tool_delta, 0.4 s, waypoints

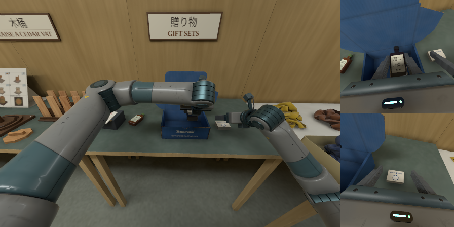R 319 371 521, -1 57 82, 100 0 1, 103. L 112 322 513, 4 69 72, 100 0 -6, 53. Base. Head 6 33. Camera 1294, 0 55 83, 100 0 0

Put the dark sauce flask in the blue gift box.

R500499500500500500500 L472507542502500497486 B500500500 E499500
